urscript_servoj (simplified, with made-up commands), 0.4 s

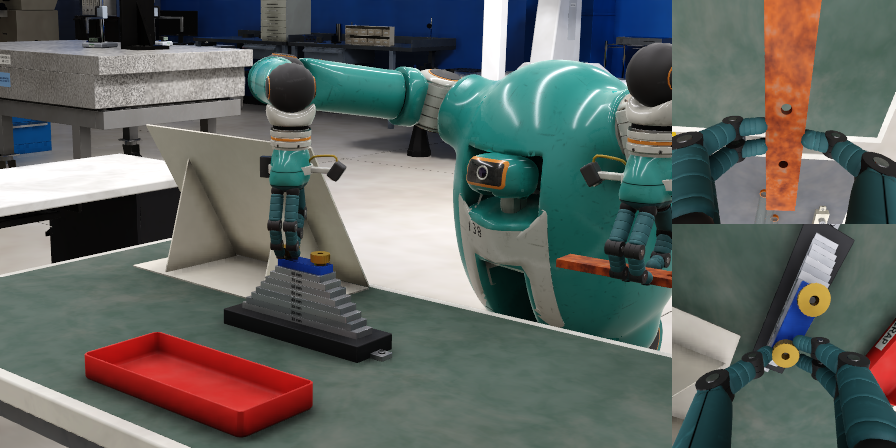R joints 109 42 -75 80 -82 92 -156, 537 -59 136, -1 -1 -100, 80 61 -1, 20, tips 0 -19 146, 12 17 147, -12 19 147. L joints 101 103 -78 95 -74 92 -154, 435 483 183, 0 0 -100, -98 -18 0, 29, tips 0 24 129, 12 -22 131, -12 -22 131. Torso joints 447. Base. Camera 1454 1155 499, -62 -75 -21, -77 64 1
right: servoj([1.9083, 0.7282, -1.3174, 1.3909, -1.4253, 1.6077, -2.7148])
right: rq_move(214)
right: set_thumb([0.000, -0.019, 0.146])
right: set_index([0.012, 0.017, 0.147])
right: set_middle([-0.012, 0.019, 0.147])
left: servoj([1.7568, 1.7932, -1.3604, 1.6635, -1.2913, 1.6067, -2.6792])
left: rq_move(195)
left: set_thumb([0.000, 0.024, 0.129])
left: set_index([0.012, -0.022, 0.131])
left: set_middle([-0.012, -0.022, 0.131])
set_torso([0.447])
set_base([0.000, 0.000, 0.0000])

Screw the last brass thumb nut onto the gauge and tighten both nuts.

right: servoj([1.9319, 0.7331, -1.3569, 1.3919, -1.3987, 1.5815, -2.0330])
right: rq_move(253)
right: set_thumb([0.000, 0.011, 0.130])
right: set_index([0.012, -0.007, 0.135])
right: set_middle([-0.012, -0.007, 0.136])
left: servoj([1.7600, 1.7947, -1.3577, 1.6649, -1.2907, 1.6121, -2.6775])
left: rq_move(225)
left: set_thumb([0.000, 0.002, 0.113])
left: set_index([0.012, -0.003, 0.121])
left: set_middle([-0.012, -0.002, 0.121])
